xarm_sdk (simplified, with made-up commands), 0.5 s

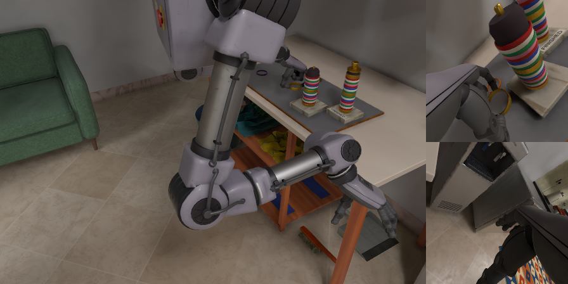R 298 -288 700, -8 -23 -97, 89 -46 3, 96, tips 15 -12 123, 26 105 124, 5 106 125, -16 106 122, -40 102 103. L 437 356 721, 1 0 -100, -100 -1 -1, 28, tips 15 -17 109, 24 -76 109, 5 -44 67, -12 -41 60, -27 -38 54. Base. Camera -166 -733 1363, 19 78 -59, 96 -27 -4
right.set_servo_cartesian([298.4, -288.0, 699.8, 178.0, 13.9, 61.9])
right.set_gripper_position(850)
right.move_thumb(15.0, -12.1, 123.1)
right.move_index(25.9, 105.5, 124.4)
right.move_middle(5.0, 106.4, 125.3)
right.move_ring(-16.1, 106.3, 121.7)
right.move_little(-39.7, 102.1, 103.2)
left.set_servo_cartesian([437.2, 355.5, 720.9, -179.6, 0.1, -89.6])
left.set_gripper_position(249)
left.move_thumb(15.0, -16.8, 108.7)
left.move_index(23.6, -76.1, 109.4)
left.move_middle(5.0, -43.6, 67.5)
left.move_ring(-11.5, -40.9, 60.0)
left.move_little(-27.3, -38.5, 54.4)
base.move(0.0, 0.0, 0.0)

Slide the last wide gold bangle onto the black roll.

right.set_servo_cartesian([298.5, -288.0, 699.8, 178.0, 14.0, 61.9])
right.move_thumb(15.0, -12.0, 123.1)
right.move_index(25.9, 105.4, 124.4)
right.move_middle(5.0, 106.3, 125.3)
right.move_ring(-16.1, 106.2, 121.8)
right.move_little(-39.7, 102.0, 103.2)
left.set_servo_cartesian([439.8, 344.3, 830.0, -179.8, 0.0, -89.6])
left.set_gripper_position(120)
left.move_thumb(15.4, -20.5, 108.3)
left.move_index(23.6, -72.4, 108.6)
left.move_middle(5.0, -43.6, 67.3)
left.move_ring(-11.4, -41.0, 60.0)
left.move_little(-27.1, -38.6, 54.2)
base.move(0.0, -0.2, 0.0)
